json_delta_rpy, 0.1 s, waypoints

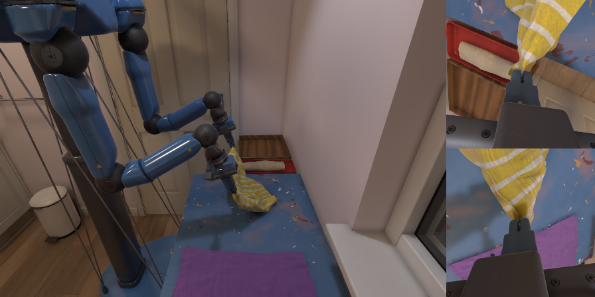R 468 -137 981, 35 -1 -94, 94 -4 35, 2. L 459 163 1003, 34 4 -94, -93 -10 -34, 2. Base. Camera 497 -779 1504, -7 87 -48, 100 6 -5

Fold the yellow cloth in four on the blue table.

{"right": {"position": {"x": 0.8, "y": -15.1, "z": 35.6}, "rotation": {"roll": 0.0, "pitch": -2.0, "yaw": 1.0}, "grip": 0.03}, "left": {"position": {"x": 3.8, "y": -7.9, "z": 24.6}, "rotation": {"roll": 0.0, "pitch": -2.0, "yaw": -2.0}, "grip": 0.03}, "base": {"forward": 0.0, "left": -0.3, "turn_left": 0.0}}
